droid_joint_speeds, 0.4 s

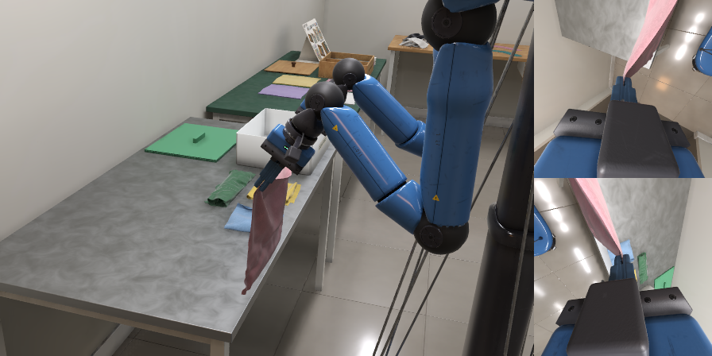R joints -21 -11 143 -12 -102 -73, 409 -136 1137, 53 -1 -85, 85 -2 53, 2. L joints -20 -10 143 -10 -102 -76, 416 135 1138, 53 -1 -85, -85 2 -53, 2. Torso joints 841. Base. Camera 117 1211 1612, 24 -89 -38, -96 -28 4

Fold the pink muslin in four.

[0.00, 0.00, 0.00, 0.00, 0.00, 0.00, 0.94, 0.00, 0.00, 0.00, 0.00, 0.00, 0.00, 0.94, 0.000, 0.000, 0.000, 0.000]
